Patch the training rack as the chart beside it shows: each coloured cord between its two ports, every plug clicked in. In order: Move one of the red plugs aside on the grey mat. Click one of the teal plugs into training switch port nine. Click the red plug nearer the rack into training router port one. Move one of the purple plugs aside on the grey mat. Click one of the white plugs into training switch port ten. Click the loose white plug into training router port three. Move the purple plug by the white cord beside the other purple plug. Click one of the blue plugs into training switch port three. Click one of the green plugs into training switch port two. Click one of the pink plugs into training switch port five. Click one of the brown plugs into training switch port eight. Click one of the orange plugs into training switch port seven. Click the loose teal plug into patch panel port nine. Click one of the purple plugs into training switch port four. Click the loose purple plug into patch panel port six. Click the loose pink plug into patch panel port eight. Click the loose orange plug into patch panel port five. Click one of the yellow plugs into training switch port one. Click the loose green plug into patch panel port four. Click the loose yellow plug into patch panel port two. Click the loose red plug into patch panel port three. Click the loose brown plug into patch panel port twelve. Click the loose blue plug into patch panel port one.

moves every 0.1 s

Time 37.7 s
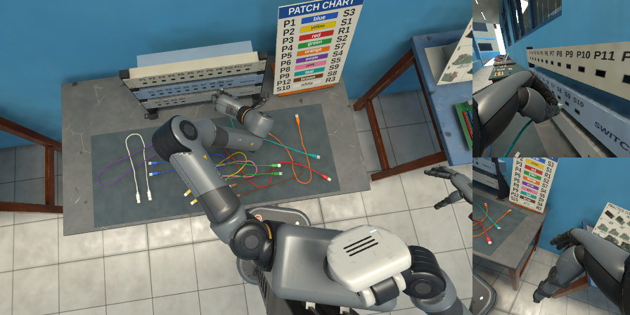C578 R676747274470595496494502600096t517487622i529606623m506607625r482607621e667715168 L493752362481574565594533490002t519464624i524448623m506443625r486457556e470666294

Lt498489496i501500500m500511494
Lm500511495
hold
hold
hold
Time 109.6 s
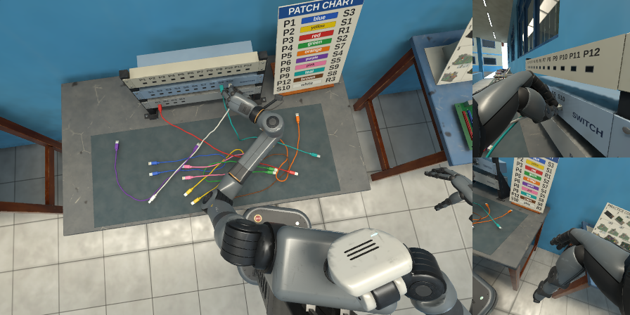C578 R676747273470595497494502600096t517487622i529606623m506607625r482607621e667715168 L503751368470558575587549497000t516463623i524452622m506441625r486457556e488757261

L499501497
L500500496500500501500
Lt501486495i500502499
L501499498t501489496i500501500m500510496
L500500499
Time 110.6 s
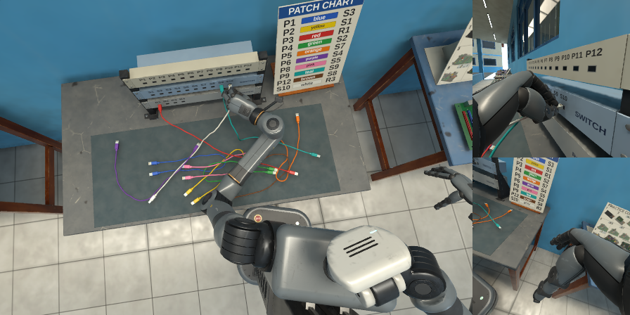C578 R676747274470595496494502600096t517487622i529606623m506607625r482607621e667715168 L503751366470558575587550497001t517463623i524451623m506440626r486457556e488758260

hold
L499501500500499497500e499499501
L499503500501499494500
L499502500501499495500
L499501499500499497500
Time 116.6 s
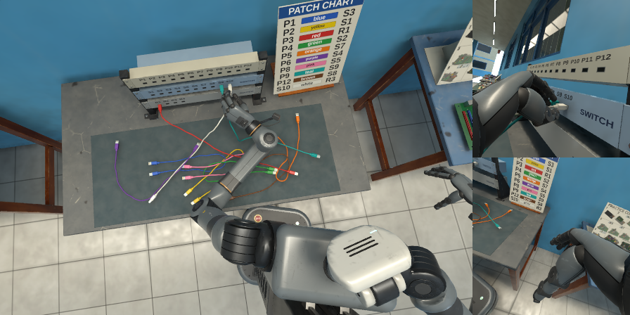C578 R676747274470595496494502600096t517487622i529606623m506607625r482607621e667715168 L502754362472534590581558503014t516469623i525438625m506439625r487460567e479757252

Lt500496500i500505500m500506500
Lt500496500m500506500
L500500501t500496500i500505500m500506500
Lt500496500i500505500m500506499
Lt500496500i500505500m500506499
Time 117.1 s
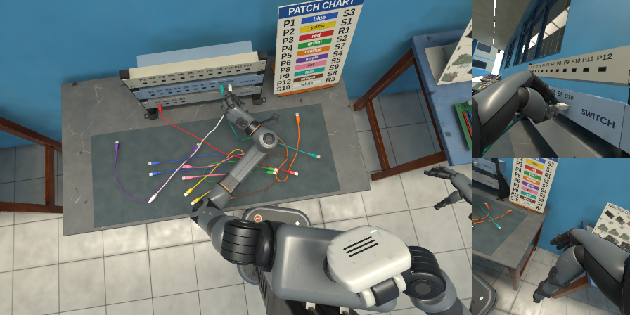C578 R676747274470595496494502600096t517487622i529606623m506607625r482607621e667715168 L502754362472535590581558503001t516463623i524444625m506448625r487459567e479757252

L500499501t500496500i499505500m500505500
L500500502t501495500i499506500
L500500503t501494500i499506499
L499501505t502491497m500506497
L499501509t502490497i500505498r500500498
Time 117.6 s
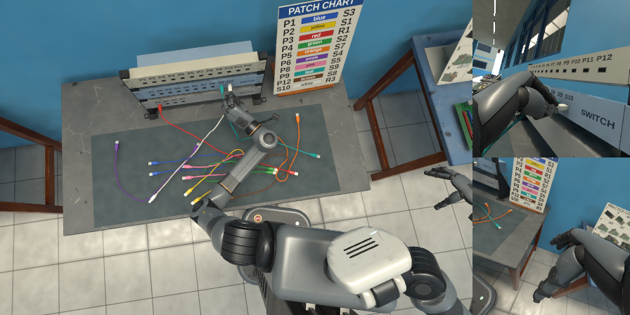C578 R676747274470595496494502600096t517487622i529606623m506607625r482607621e667715168 L502754362472534590581558503000t516462625i524450625m506450626r487459567e479757253

L498502512t502490497e500498510
L497503514m500506497r500500498
L496503516500500500500
L496504518r500500499
L497504519i500503499
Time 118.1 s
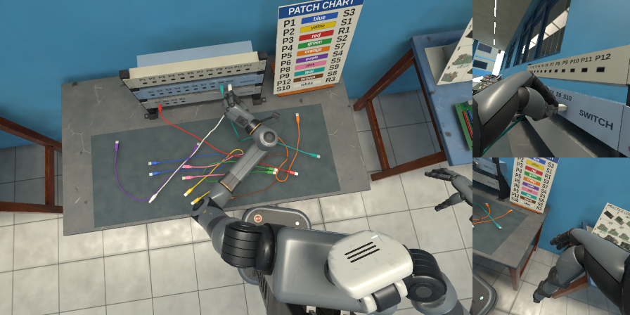C578 R676747273470595497494501600096t517487622i529606623m506607625r482607621e667715168 L502754364472534590581559503000t515462624i524451624m506451625r487459564e480756255

R499501505 L498505518
L499505514
L497504511
L496503508
L495503507
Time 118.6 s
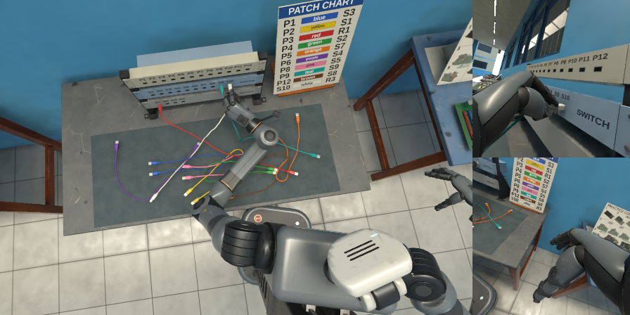C578 R676747273470595497494502600096t517487622i529606623m506607625r482607621e667715167 L503754365472534590581558503000t515461624i524451624m506451625r487459564e480757255

L495502507
R499500503
hold
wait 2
Lt503492497i500502499m500503498
L497502507t502499499i501494501m500495500r500500501
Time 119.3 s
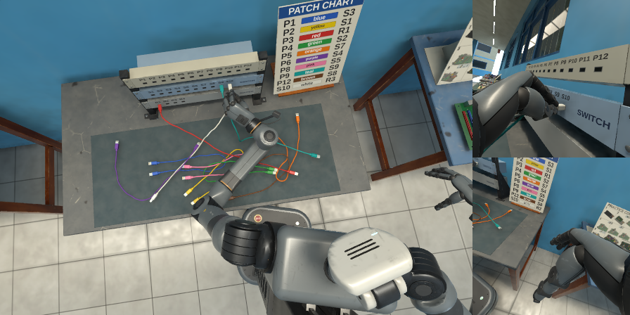C578 R676747273470595497494502600096t517487622i529606623m506607625r482607621e667715168 L502754365472534590581558503000t515461624i524451624m506451625r487459564e480757255

L497502506t502507500i501487501m500486501r500500502
L498501503t502510500i501486501m500483501r500500503
L499498496t501510500i501486501m500485500
L503494486499501499500t500505500i501491500m500494499
L504489475496508498500i500497500m500499500r500501501
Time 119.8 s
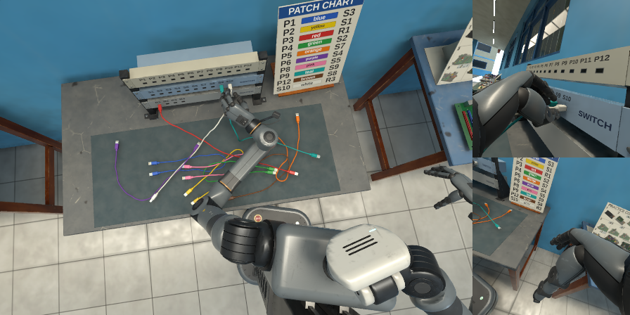C578 R675747274470595496494502600096t517487622i529606623m506607625r482607621e667715168 L503753363473535590582558502021t517472624i525435625m506434624r487459567e479757253

L503485470492516496500m500501500e468490466
L500483470489521495500i500501500e460481462
L497484472488523496500r500500499e456473461
L492486474487523497500e454463460
L487488475486523498500e453450458
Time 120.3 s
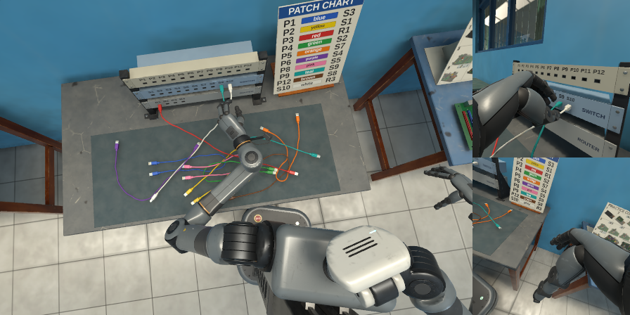C578 R675747274470595496494502600096t517487622i529606623m506607625r482607621e667715168 L502745347509554584579548461021t517472624i525435625m506435624r487460567e458745232

L482491476486524499500
L478494478486524500500
L475497481486524501500
L474499484486524502500
L473500485487523504500e490428481
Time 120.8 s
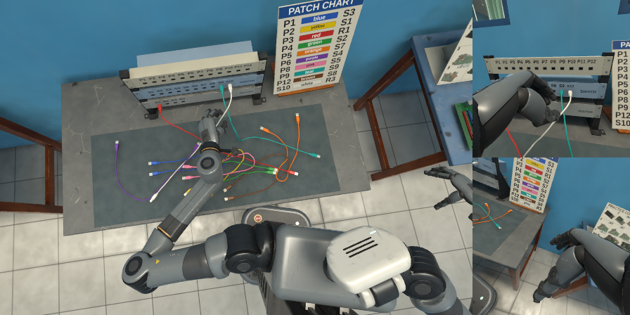C578 R675747274470595496494502600096t517487622i529606623m506607625r482607621e667715168 L491744334541573555551532420021t517472624i525435625m506435624r487460566e441708211

L474500487488522505500e494433490
L479500491491517504500e499463494
Re501497500 L484499494494511503500e502491493
L487501495495509503500e501497494
Re499504500 L489502494495509504500e501503496
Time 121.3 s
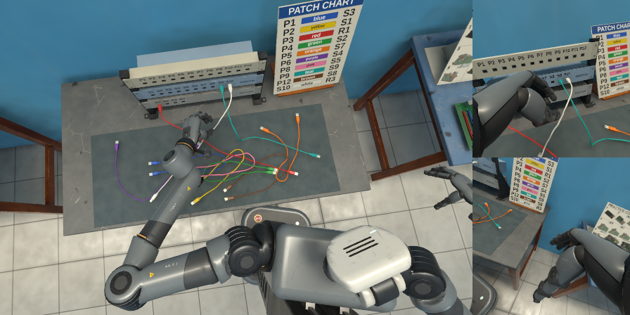C578 R676747274470595496494502600096t517487622i529606623m506607625r482607621e667714167 L481744328548582530523521405021t517472624i525435625m506435624r487460566e440690207

L489502493494510504500e500503497
Re500501500 L487502491493513505500e500499501
L484501490493516506500e498500504
L483501490493517507500e498508505
L479501488492520508500e498519509
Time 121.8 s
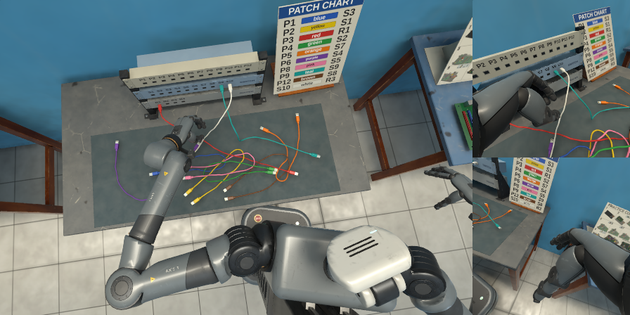C578 R676747274470595496494502600096t517487622i529606623m506607625r482607621e667715168 L473745323544589509497511401021t517472624i525435625m506435624r487460566e440692207

L475501485491522509500e498525510
L469502481493518508500e502532505
L463504477496513507500e505529497
L457505474498507504500e507521490
L454506471e510523487
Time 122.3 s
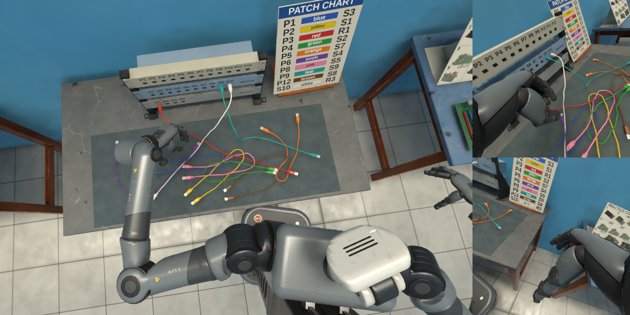C578 R676747274470595496494502600096t517487622i529606623m506607625r482607621e667715168 L455747312532594490468500405021t517472624i525435625m506435624r487460566e442706207

L452507470e510521488
L451507470499500500500e506510492
L452507471499501500500e503503495
L455507472499504499500e499500502
L463505478499512498500
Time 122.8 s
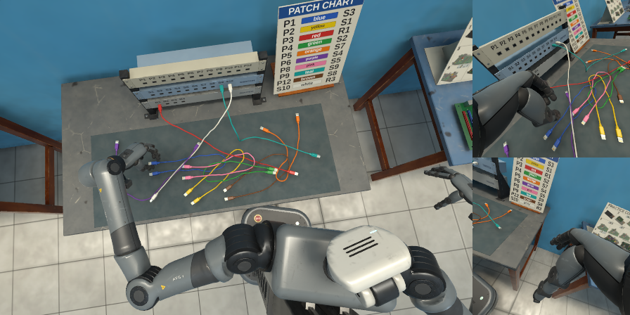C578 R676747274470595496494502600096t517487622i529606623m506607625r482607621e667715168 L430750296533594489465501406021t517472624i525435625m506435624r487460566e445712203

L474503485500518497500
L486502494500518496500
L495501499500514497500e492491518
L499500500500507499500e495490508
hold
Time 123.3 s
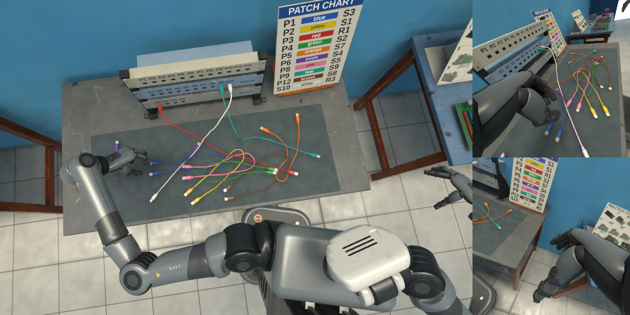C578 R675747274470595496494502600096t517487622i529606623m506607625r482607621e667715168 L422751292534592481442504418021t517472624i525435625m506435624r487460566e441709212

L501500499
hold
B500500498
B500500488
B500500471
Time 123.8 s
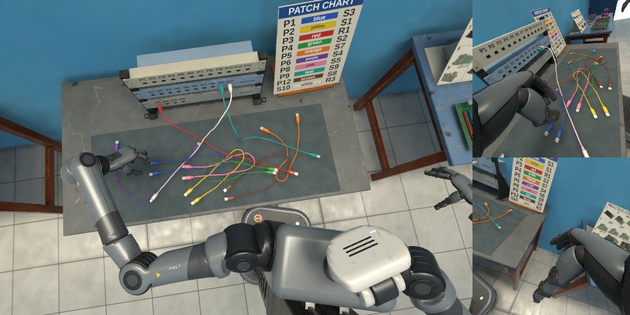C578 R676747273470595496495502600096t517487622i529606623m506607625r482607621e667715167 L423751293534592480442504419021t517472624i525435625m506435624r487460566e441709213

R501500499 L501499501500501500500 B500500452
B500500441
R501500499 B500500438
L501500501 B500500444
L500500500 B500500457
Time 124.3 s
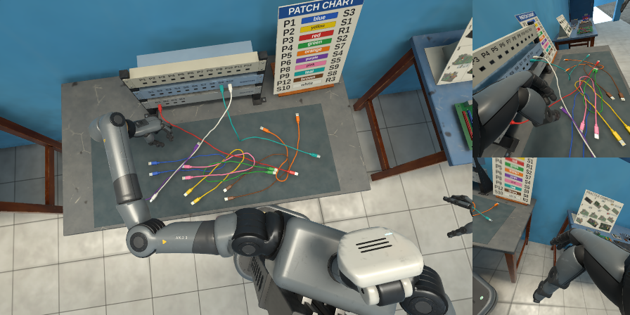C578 R687747248470595503515502599096t517487622i529606623m506607625r482607621e655715146 L443751319529592474426504433021t517472624i525435625m506435624r487460566e444709238

B500500476
R499500501 L499500499
R499500502 L498500499
hold
hold
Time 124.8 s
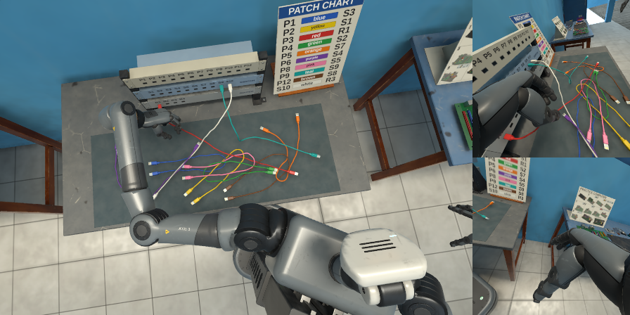C578 R688747243470595504519502598096t517487622i529606623m506607625r482607621e653715143 L448751324528592473423504436021t517472624i525435625m506435624r487460566e445709243

hold
hold
L499501497500505499500
L497504493499511498500
L494506490499517496500
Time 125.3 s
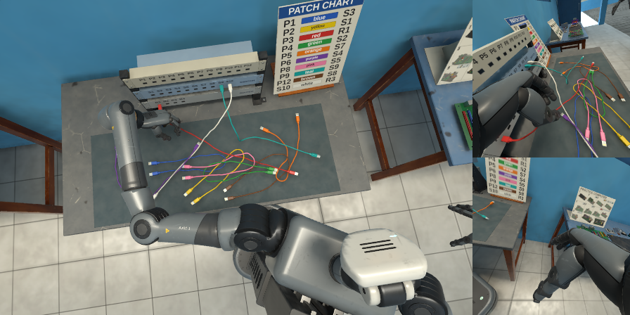C578 R688747244470595504519502598096t517487622i529606623m506607625r482607621e653715143 L447751322527592470419505442021t517472624i525435625m506435624r487460566e445709244

L493507488498522495500e499491523
L493508486497525495500e498481526
L493509485497526495500e499478528
L494508485496526495500e502480526
L494508485496527496500e503480529
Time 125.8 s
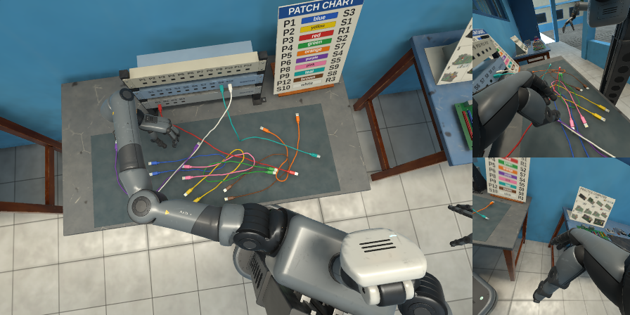C578 R688747244470595504519502598096t517487622i529606623m506607625r482607621e653715143 L443756314519587455402513484021t517472624i525435625m506435624r487460566e445701258

L494509485496527497500e505471529
L494508485495526497500e509466532
L494508485495525497500e511471532
L493508484495526498500e511478525
L492508483494526499500e509485519
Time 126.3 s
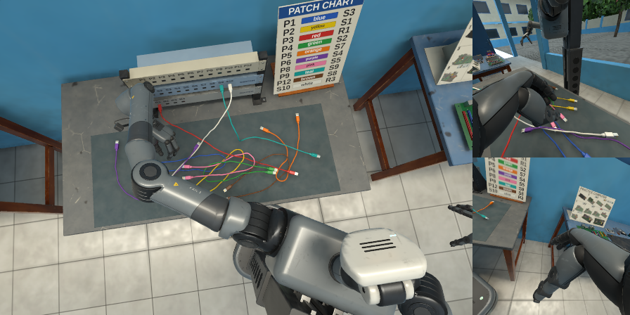C578 R688747244470595504519502598096t517487622i529606623m506607625r482607621e653715143 L439761305499582443407520531021t517472624i525435625m506435624r487460566e450687273

L492509483493526499500e507492512
L493510483493526500500
L494510482493526501500
L495509481494526501500
L494511480494524501500
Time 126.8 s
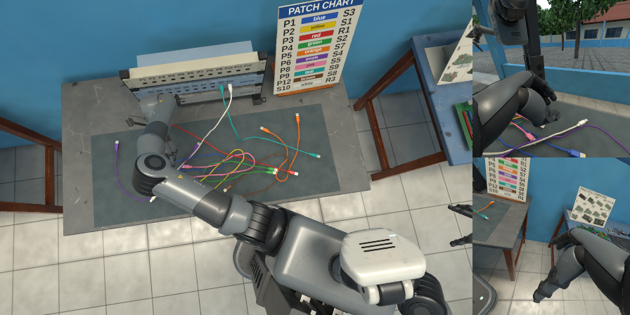C578 R688747244470595504519502598096t517487622i529606623m506607625r482607621e653715143 L434765296471575441432527568021t517472624i525435625m506435624r487460566e451684276

L489516473496516501500
L484523465
L482532464500501500500
L485537469
L491536481
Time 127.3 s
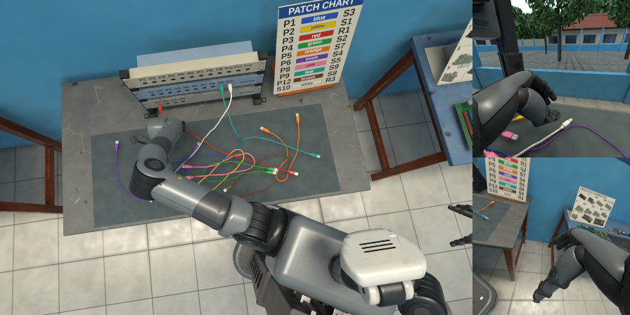C578 R688747243470595504519502598096t517487622i529606623m506607625r482607621e653715143 L427779279462573443442529576021t517472624i525435625m506435624r487460566e450686273

L496530492
L499519498
L500509499
L500503500
hold
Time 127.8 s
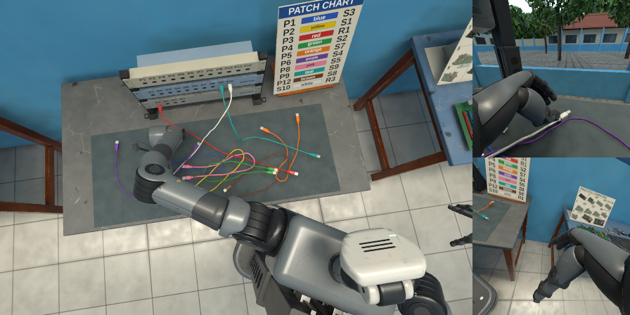C578 R688747244470595504519502598096t517487622i529606623m506607625r482607621e653715143 L426788276462573444442529576021t517472624i525435625m506435624r487460566e449695272

hold
hold
L496502495
L492504488500501500500
L488506482500502500500
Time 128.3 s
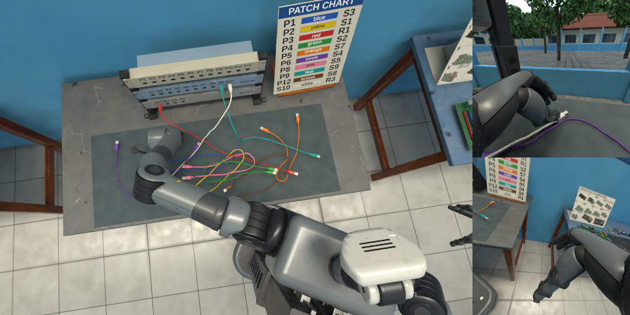C578 R688747244470595504519502598096t517487622i529606623m506607625r482607621e653715143 L424789274462573444443529577021t517472624i525435625m506435624r487460566e448694271

L486507479501502500500
L486510478
L487513480501501500500
L491516486500501500500
L495516493
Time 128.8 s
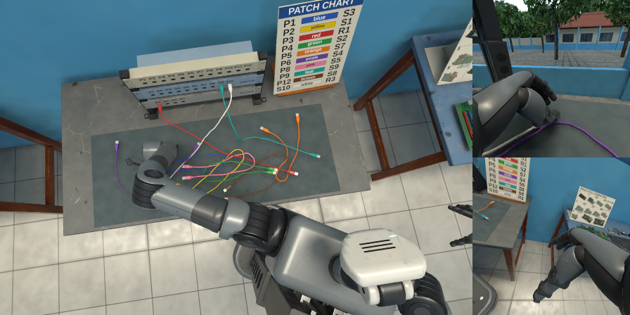C578 R688747243470595504519502598096t517487622i529606623m506607625r482607621e653715143 L417796263461574445445529578021t517472624i525435625m506435624r487460566e447696268

L498512498
L500507500
L502503503
L504502505
L505501508
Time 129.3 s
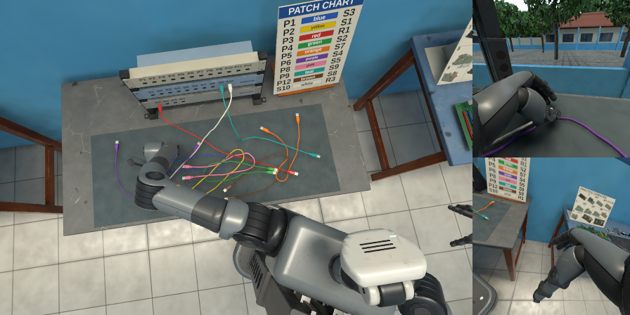C578 R688747243470595504519502598096t517487622i529606623m506607625r482607621e653715143 L417799264460574445445528578019t519470624i525435625m506435624r487460566e447700268

L506501511
L506501511t497502500
L507500510t496503500
L507500510
L506501510t495504500
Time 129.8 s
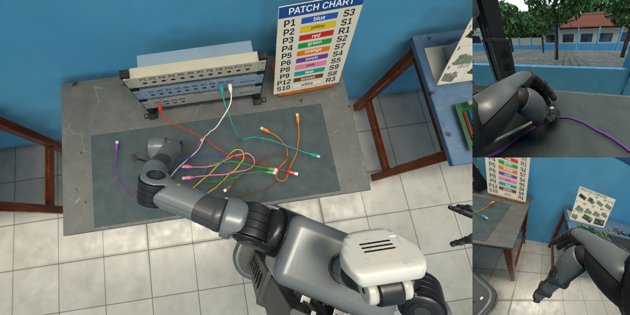C578 R688747243470595504519502598096t517487622i529606623m506607625r482607621e653715143 L420799269460573445445528578018t518469623i525435625m506435624r487460566e448702269

L504502508
L502502505t495505501
Lt495506501
Lt494508501
hold
Lt494509501
Lt493509501
Lt493510501
Lt496504501i500503500m500502500
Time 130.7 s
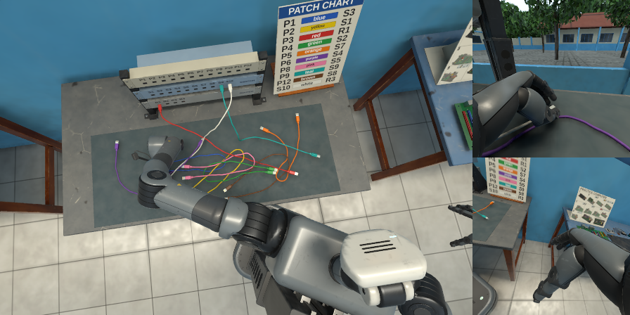C578 R688747243470595504519502598096t517487622i529606623m506607625r482607621e653715143 L421799270460573445444528578017t518469623i525435625m506435624r487460566e448703269

L502502505t498499501i499506500m500505500
L502503506
L502503505t498498501i499506500m500505500
Lt497498501i499506500m500505500
Lt497497500i499506499
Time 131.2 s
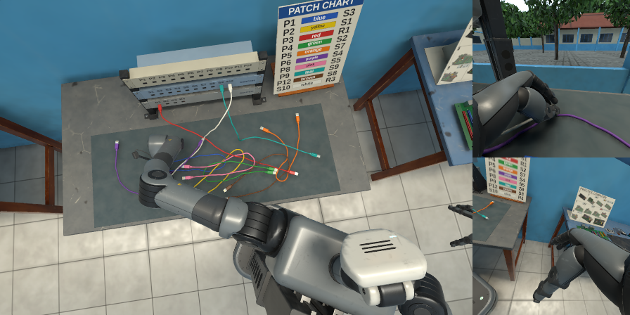C578 R688747243470595504519502598096t517487622i529606623m506607625r482607621e653715143 L421799271460573445445529578006t519464624i524444625m506439626r487460566e449704269

Lt498496500i499507500m500507499
Lt499495500i499506500m500508499
Lt499500499i500505499m500503498
Lt500494498m500507497
L501504502t501487496i499506498m500511496r500499498
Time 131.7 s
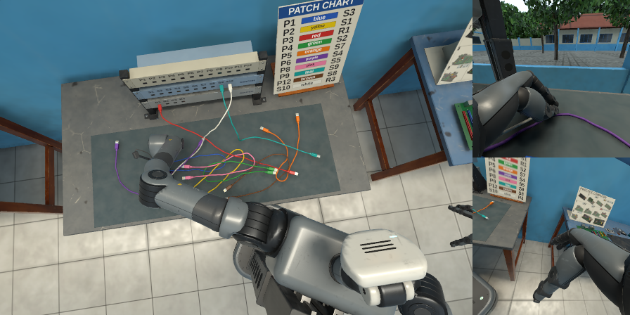C578 R688747243470595504519502598096t517487622i529606623m506607625r482607621e653715143 L421799271460573445445529578000t517462624i524452624m506439626r487460566e449704269

Lt501480494i499508497m500514495r500500497
Lt502480493m500514494r500500497
Lr500500497
Li499509496r500500497
Lr500500497
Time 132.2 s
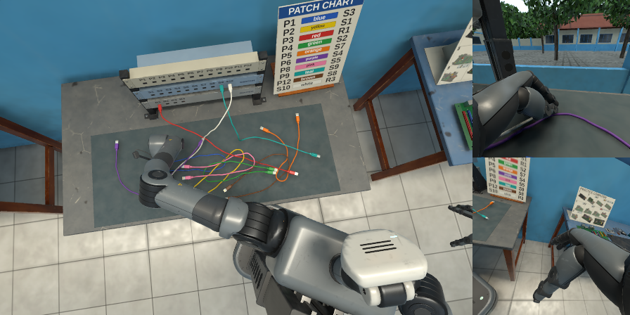C578 R688747243470595504519502598096t517487622i529606623m506607625r482607621e653715143 L421799271460573445445529578000t517460624i524450625m506440626r487460561e449704269

L501502502t502482493r500500497
L501499500
L502498496r500499498
L504496490t502483494i499509497m500512495r500499498
L505497488t502487496i499507498m500510496
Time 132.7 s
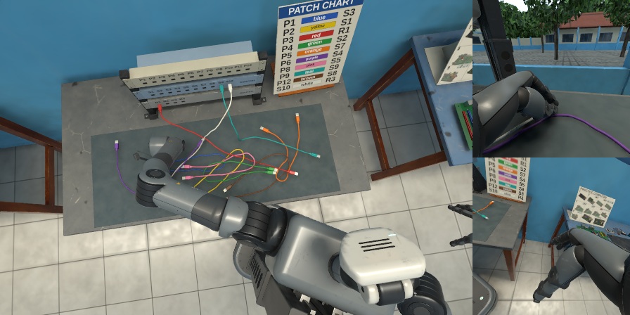C578 R688747244470595504519502598096t517487622i529606623m506607625r482607621e653715143 L422798269460574446445528579000t517460624i524450625m506441626r487459558e448701269

L504500488r500499499
L502503493t501486495
L500504498t501490497i500504499m500507497r500499499
L500503500
L500502500m500508497
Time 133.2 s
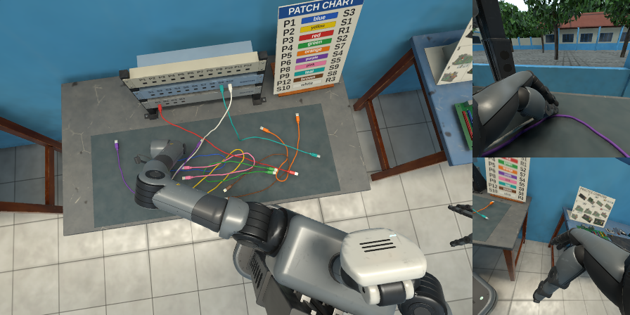C578 R688747244470595504519502598096t517487622i529606623m506607625r482607621e653715143 L423799266460574445445528578000t517461624i524451625m506442626r486458556e448700268

Lt501487496i500506498
Lt501485495i499507497m500509496
Lt501487496i499506498
Lt500495498i500502499m500504498
Lt500501500i500499500m500499500
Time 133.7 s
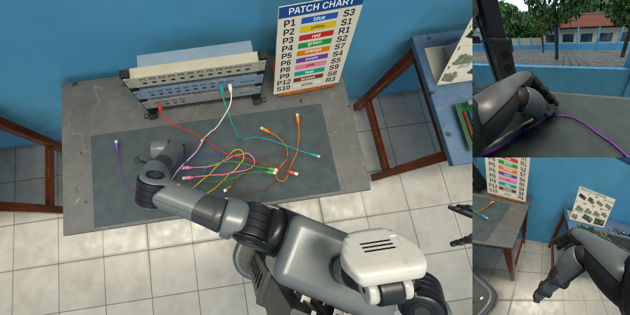C578 R688747244470595504519502598096t517487622i529606623m506607625r482607621e653715143 L423799266460574445445528578000t517462624i524450625m506442626r486457556e448700268

Lt500501500i500499500
Lt500501500i500498500m500498500
Lt500502500i500497500m500497500
Lt500505500i500495500m500495500r500500501
Lt500510499i501488500m500490499r500501505
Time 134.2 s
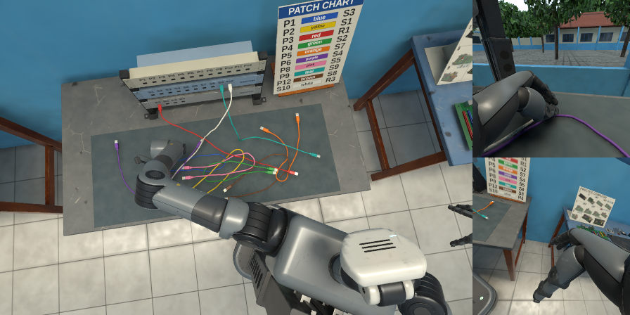C578 R688747244470595504519502598096t517487622i529606623m506607625r482607621e653715143 L423799266460574445445528578004t517463624i524447624m506438625r486457556e448700268

Lt500512499i501488500m500493499
Lt500513499m500498499r500501505
Lt499512500m500503500r500501505
Lt499511501r500501505
Lt499510502
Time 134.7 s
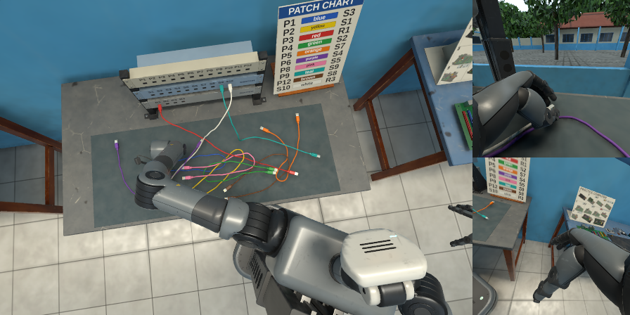C578 R688747243470595504519502598096t517487622i529606623m506607625r482607621e653715143 L424799265460574445445529578019t518470621i525435624m506435625r487460566e448700268

L499500502
L498499502t498510503
L499498503
L501495504
L504490509t498507502
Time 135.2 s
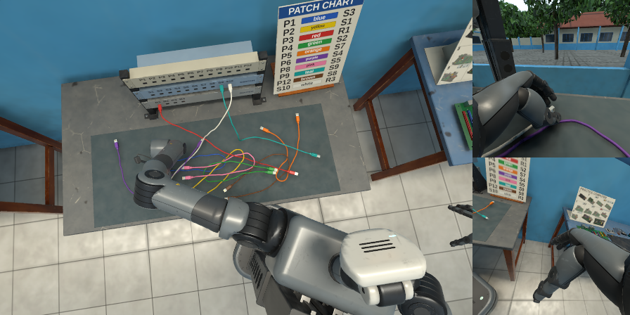C578 R688747244470595504519502598096t517487622i529606623m506607625r482607621e653715143 L424797267460574445445528578027t516478624i525435625m506435625r487460566e448698268

L509486513t499503501
L512486516t500495500
L512489516t501492499
L508494511t501493499
L504497505t501496499
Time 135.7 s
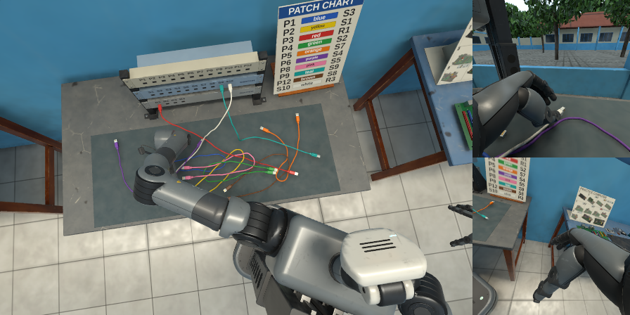C578 R688747244470595504519502598096t517487622i529606623m506607625r482607621e653715143 L429792274460574446445528579021t516473624i525435625m506435625r487460566e448695271

L501499502
hold
hold
L497501495500496500500
L494503489501492500500
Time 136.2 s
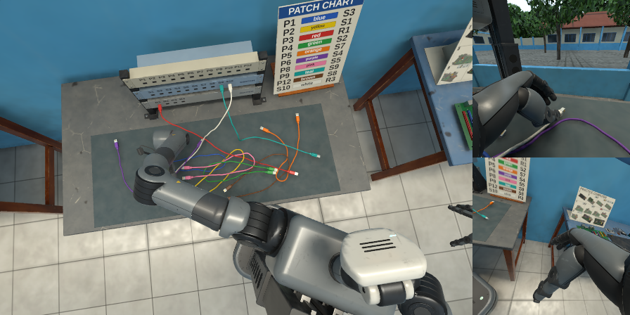C578 R688747244470595504519502598096t517487622i529606623m506607625r482607621e653715143 L428792273462574444442528576020t517472623i525435625m506435625r487460566e448695271

L491506485501488500500
L489508483500487499500
L492512487500490499500
L496514492500495500500
L499511496500498500500
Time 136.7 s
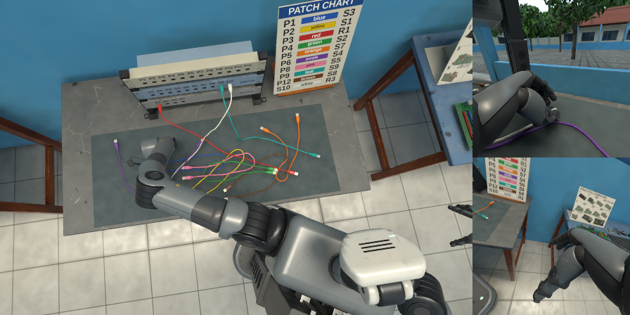C578 R688747244470595504519502598096t517487622i529606623m506607625r482607621e653715143 L425798266473574439430528566020t517472623i525435625m506435625r487460566e448701268

L500507500
L499503503
L499501505
L500501508
L501501509
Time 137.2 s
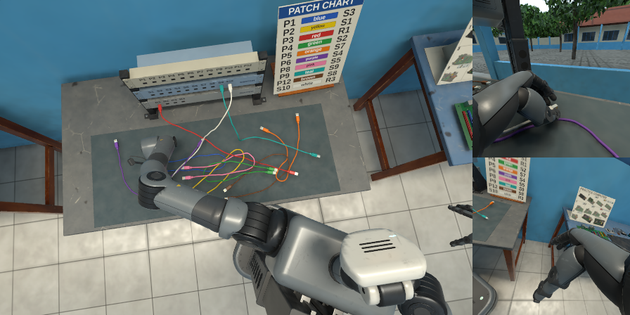C578 R688747243470595504519502598096t517487622i529606623m506607625r482607621e653715143 L425799268473574439430528566018t518470623i525435625m506435625r487460566e448704268

L503501509
L504501508t498502501
L503501506t497503501
L502501503
hold
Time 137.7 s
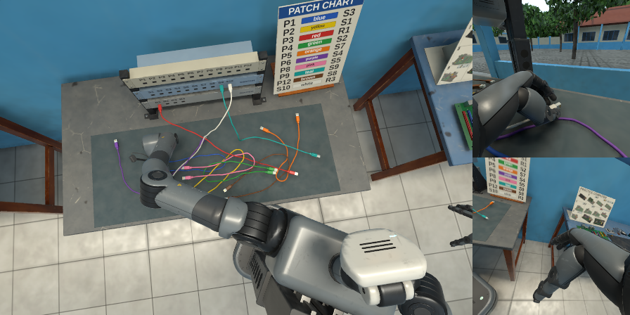C578 R688747243470595504519502598096t517487622i529606623m506607625r482607621e653715143 L426799271472574439430528566018t519470624i525435625m506435625r487460566e449705269

Lt496504500
hold
Lt495505500
hold
Lt495505501
Lt495505501
L501502502500503500500t495506501
L502502504501505500500
L502502504501504499500t494507500
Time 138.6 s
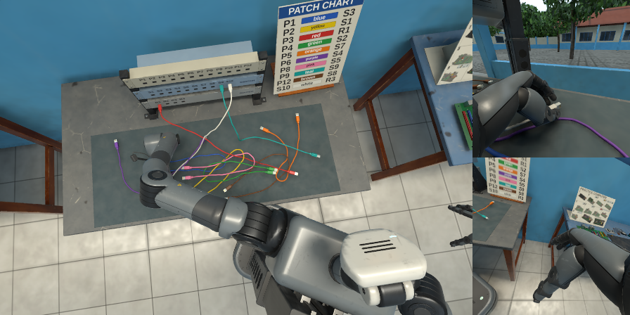C578 R688747243470595504519502598096t517487622i529606623m506607625r482607621e653715143 L426799271470574439431528567018t518470623i525435625m506435625r487460566e449705269

L501502503500503499500
Lt494507501
hold
hold
L501502503t498499501i500504500m500505500
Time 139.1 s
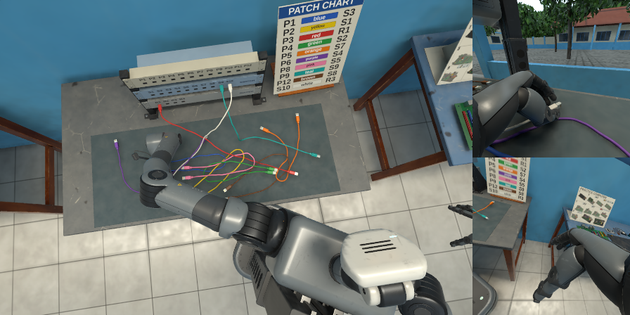C578 R688747243470595504519502598096t517487622i529606623m506607625r482607621e653715143 L426799272469574440434528570018t517470624i525435625m506435625r487460566e449705270

L501503504t499497500
Lt499496500i500505500m500505500
L501503501t499496500i500505500m500505500
L501502501t498496500i500505500m500505500
Lt499496500i500505500m500506499
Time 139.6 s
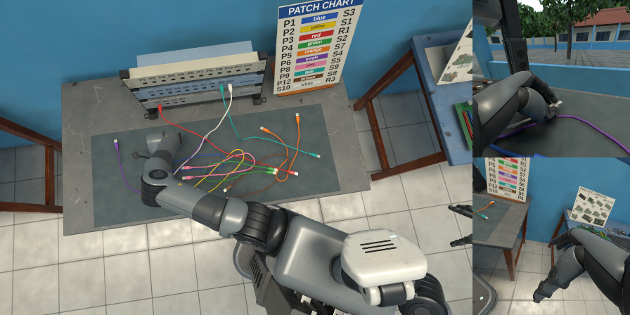C578 R688747243470595504519502598096t517487622i529606623m506607625r482607621e653715143 L426799273469574441434528570007t517465624i524442625m506440626r487460566e449706270

Lt500499500i500502500m500502499
Lt500492497i500505498m500506497
Lt501485495i499508497m500510496r500500497
Lt502481493i499511496m500512495
Lr500500497
